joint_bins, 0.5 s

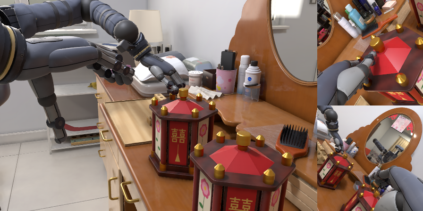R joints 77 109 -70 124 146 -42 -54, 397 -331 323, 34 37 -86, 58 64 51, 96, tips 15 -12 123, 21 106 124, 4 106 125, -13 107 122, -28 104 102. L joints 102 48 -108 116 57 -57 66, 547 139 182, 6 -2 -100, -96 26 -6, 0, tips 64 -96 80, 23 -68 96, 4 -69 100, -13 -66 99, -31 -59 85. Torso joints 650. Base. Camera 464 -749 462, 7 94 -32, 100 -7 1

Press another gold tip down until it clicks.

129 130 127 129 130 128 126 255 128 128 128 128 128 128 128 128 128 128 128 128 128 128 128 138 130 135 131 142 119 121 0 128 128 128 127 128 129 129 127 129 128 128 128 128 128 128 128 128 128 128
